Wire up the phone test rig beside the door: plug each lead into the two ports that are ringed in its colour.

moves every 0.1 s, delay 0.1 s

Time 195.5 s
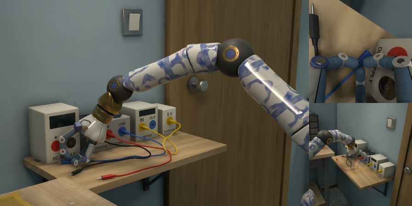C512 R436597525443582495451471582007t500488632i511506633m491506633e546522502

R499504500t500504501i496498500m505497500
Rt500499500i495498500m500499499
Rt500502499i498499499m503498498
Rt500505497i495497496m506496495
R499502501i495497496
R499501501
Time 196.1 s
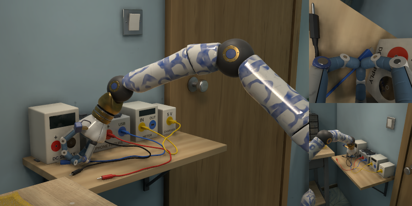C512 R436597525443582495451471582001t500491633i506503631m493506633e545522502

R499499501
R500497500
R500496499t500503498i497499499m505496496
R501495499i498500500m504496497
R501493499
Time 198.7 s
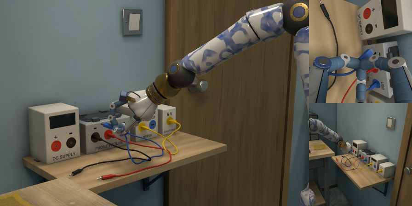C512 R471573532429564529503462592000t500491633i506503631m493506634e581495479

R539500533499518498500
R537500532498518497500
R536501532497517496500
R534501532496516494500
R532504534495515493500
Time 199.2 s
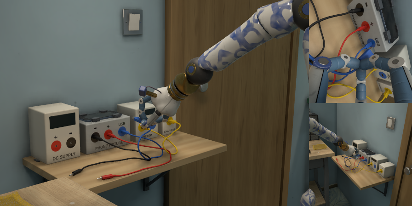C512 R491573549443568547530464589000t500491633i506503631m493506634e581493472

R529507534495512493500
R525511535496509495500t500507495i493497495m510493492
R520515534497506497500t500506496i494497496m509493493
R512518531498504498500i495498497
R505518527
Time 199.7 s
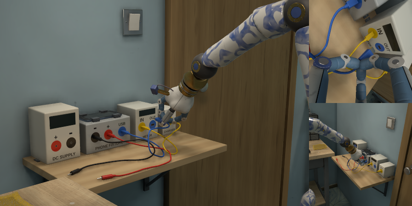C512 R505579567458576549542468585000t500491633i506503631m493506634e577496480

R498514521m508494493
R496510515
R496506508
R497504504
R498501502
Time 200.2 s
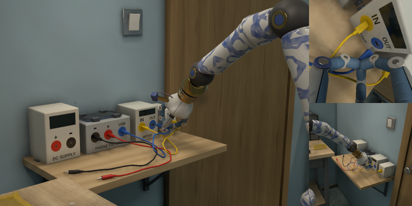C512 R504585575459577549542468585000t500491633i506503631m493506634e573499487

R499500501
hold
hold
R499500501499500499500
R497500503498500499500
R496501505497501498500
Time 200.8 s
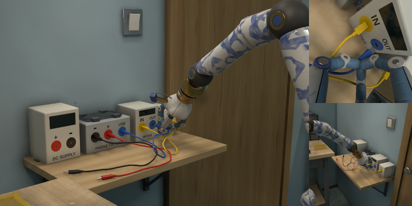C512 R504586576459577549542468585000t500491633i506503631m493506634e572499488

R495500506496501498500
R495500506
R496500506
R496499505
R496499504
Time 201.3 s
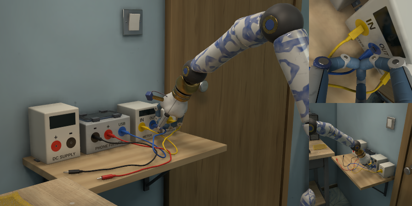C512 R501586579461580546542471586000t500491633i506503631m493506634e569501490

R495500505i494497496m509494493
R494500506t500507495i493497495m510493492
R494500507t500508494m511493491
R494500507t500509494i492496494m512493491
R495501506
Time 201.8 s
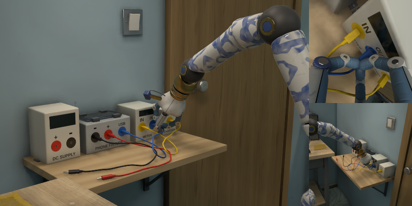C512 R500586580462580546542471586001t500490633i505502631m492504633e568502492

R494501506
R494501506
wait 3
R495501505
R496501504t500507496i495498497m509496494
R497500503t500502498i501501500m503499497
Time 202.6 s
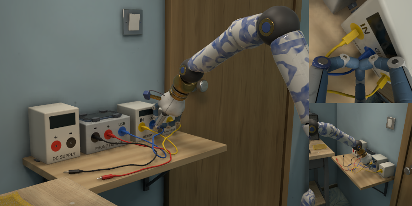C512 R500586580461580546542471586001t500490633i505502630m492504633e568502492

R498500502t500496500i507505502m496503499
R499499500t500498500i505504503m498502500
R501497498t500493500i509506502m493505500
R504493495t500496500i504503501m497502500
R507485492t500495500i505503500m496503500
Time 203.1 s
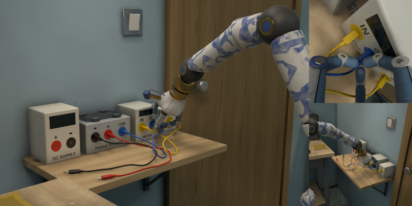C512 R500585580461580546542471586015t500484632i513508633m487508632e569501491

R509478490t500498500i502501500m498501500
R508478491
R506483493
R503490496
hold
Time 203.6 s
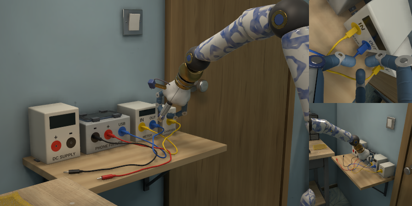C512 R504575576461580546542471586019t500482632i515509633m485509632e574498485

hold
hold
R500500494501498501500
R498499488503496503500
R494498479506493506500
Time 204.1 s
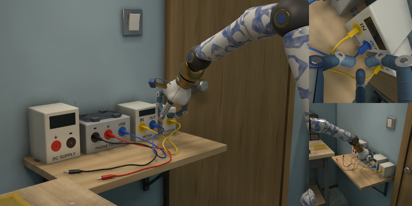C512 R503575573458578547541470586019t500482632i515509633m485509632e575497483

R490499472507490507500
R485499465508487509500
R480499463508485509500
R477500463507484507500
R472502463504484506500
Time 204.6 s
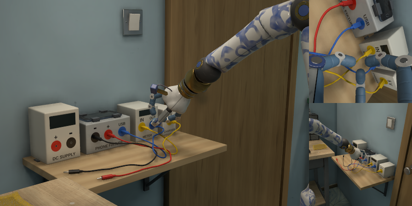C512 R494574556438564544525462589019t500482632i515509633m485509632e585494479

R469501463502483504500
R467499463501482503500
R465498462500482502500
R465499463500483501500
R464500463500482500500
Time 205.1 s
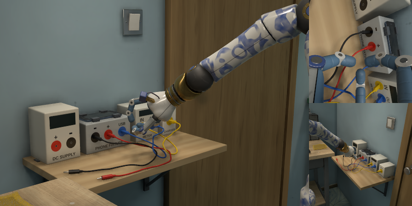C512 R476575535425561525499461592019t500482632i515509633m485509632e587496488

R465500463499482499500
R466501464499483497500
R466501463500483495500
R466505465500483491500
R469510468500483487500
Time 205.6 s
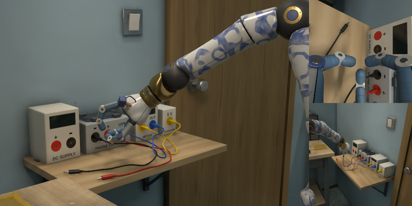C512 R458576516426567501467463587019t500482632i515509633m485509632e573499488

R474518473501485485500
R481523480502488486500
R487525487501491490500
R493524493501495493500
R497518497501497496500
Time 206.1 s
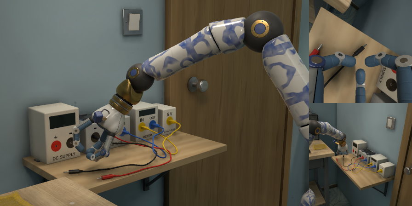C512 R449588506443582489443471577019t500482632i515509633m485509632e557507490

R499511498
R500505500
hold
R500500500
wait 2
R499500500500501500500
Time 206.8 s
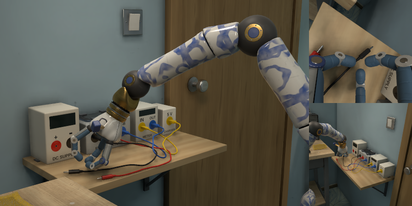C512 R448592505444582488442472576019t500482632i515509633m485509632e555508490

R497502499
R496503499500502501500
R496504499
R497504499500502500500
R496504500500502500500
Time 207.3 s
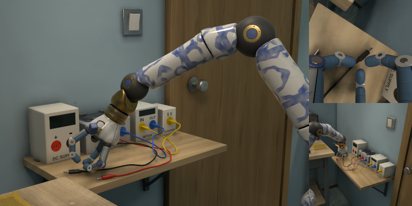C512 R447593505444582490444471578019t500482632i515509633m485509632e554509490

R497504499500502500500
R497505499500502500500
R497505500
R498504502500501501500
R498504502
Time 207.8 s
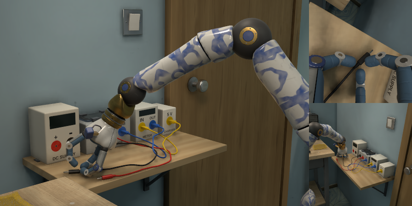C512 R445596505443582492447471580019t500482632i515509633m485509632e552510490

R498505502
R498505503
R500500500
Rt500500501
R501500499m499500501
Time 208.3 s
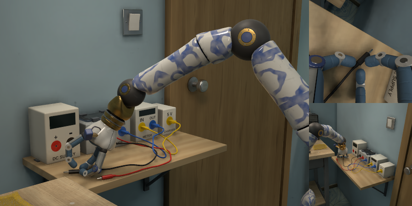C512 R444597505443582492447471580018t500482632i515509633m485509632e551510490

hold
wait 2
R500501501t500503500i498499500m502499500
R500502501t500505500i496498500m504498500
R500503500t500505500m504497500
R500503500t500505500i496497500m504497500
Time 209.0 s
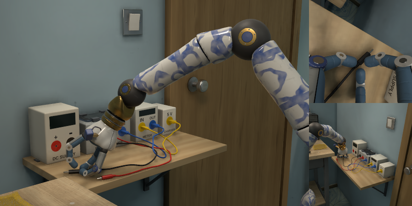C512 R445597506443582492447471580013t500486633i513507633m487508633e551510490

R499504500t500504500i496497500m504497500
R499504500t500504500i496497500m504497500
R499504500t500499500i499500500m504497500
Rt500501499i498499499m501499499
Rt500503498i495498497m503497497
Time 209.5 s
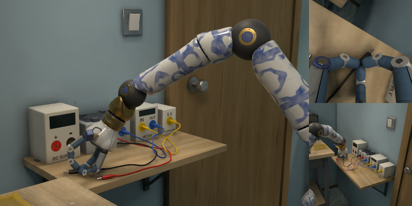C512 R445597505443581492447471580006t500489633i511506633m492505633e551510490

Rt500504498i494497497m504497496
R499503500
R499501500
R499499500
R499498500
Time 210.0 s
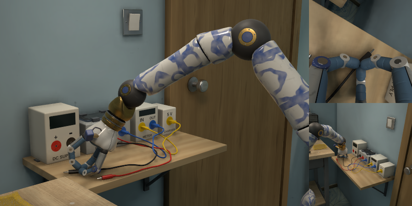C512 R445597505443582492447471580003t500490633i507504630m492506633e551510490

R499496500
R500495500i499499500m503497497
R500493500
R500491500m504497497
R500489500
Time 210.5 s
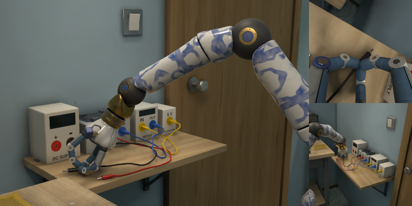C512 R445595505443582492447471580002t500490633i506503630m492506633e552509489

R501489500
R501493500
hold
hold
R500498501500502500500t500504498i499499500
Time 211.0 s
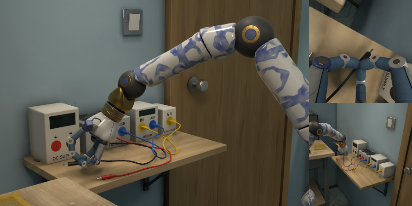C512 R445591505443582492447471580002t500490633i506503630m492506633e553508489

R500495501500505500500t500506497i497498498m507495495
R500492501500508501500t500506496m507495494
R501489502500512501500i496498498m508494494
R501488503500515501500t500506496
R501488504500518501500
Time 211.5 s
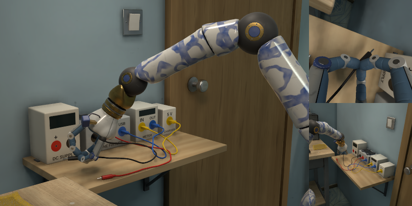C512 R445587507441581501462471588001t500491633i506503630m492506633e554505482

R501490505500519501500
R501491507501519502500i495497497
R501494508501519502500t500507495i494497496m509493492
R501495509501519501500t500508495m510493492
R501498510501519501500t500508494i493496495m511492491
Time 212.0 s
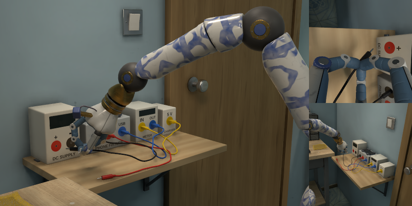C512 R445583511443579522494470595001t500491633i505503630m492506633e553503471

R501500511501519501500
R501502512501520501500t500507495i494497496m509493492
R500503513501519501500t500507496i495497497m508493493
R498504513501517501500t500507495i494497496m509493492
R497504514501515501500i495497496m508493493
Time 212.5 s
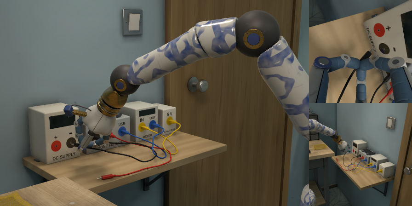C512 R446584518452578540527469591001t500491633i505503631m492506633e546507461

R497505514502512501500t500507495
R496504512501508501500t500506496i496497497
R496503508501504500500
R497502506500502500500
hold
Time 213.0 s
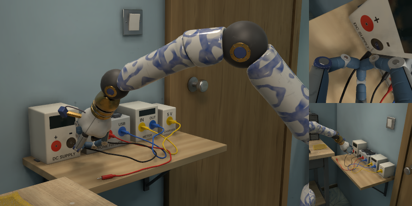C512 R444586523457577547539468587001t500491633i505503631m492506633e540511459

hold
R500500500
hold
hold
hold
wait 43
